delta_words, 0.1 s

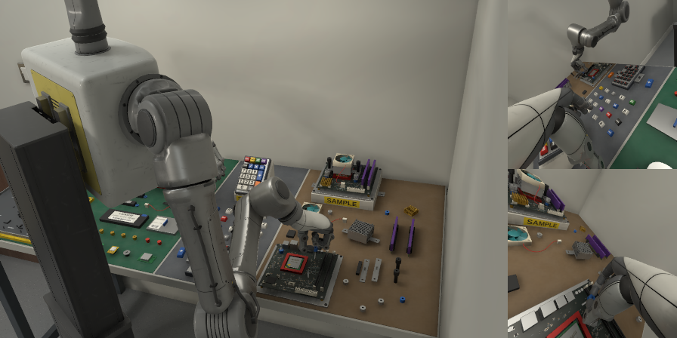R 104 831 971, 2 100 0, 99 -2 16, 0, tips 18 39 122, 19 62 123, 7 48 68, -11 47 60. L -215 747 1274, 1 100 0, -76 0 65, 104, tips 9 10 133, 25 -112 135, 7 -113 135, -11 -113 131. Base. Camera 880, -4 51 86, 100 7 0

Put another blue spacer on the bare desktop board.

R left 2 down 2 tipright 1t500506498i501494498m500500500r500500500 L right 0 B500500500
